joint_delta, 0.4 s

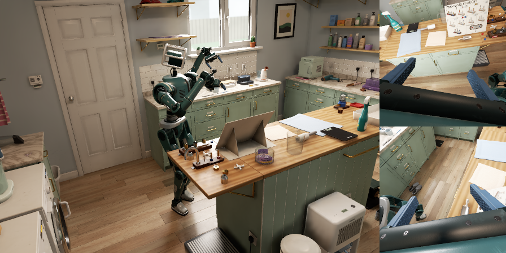R joints 76 34 -36 99 -75 89 -27, 455 -66 1291, 5 78 -62, 100 0 9, 110. L joints 99 123 -38 113 138 -93 140, 205 432 1378, 73 -37 -57, -63 -69 -36, 110. Torso joints 480. Base. Camera 1326 -1864 1811, -50 78 -38, 86 51 -6

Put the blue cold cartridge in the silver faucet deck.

R500500500500501500500500 L500501501501500500501500 B544538385
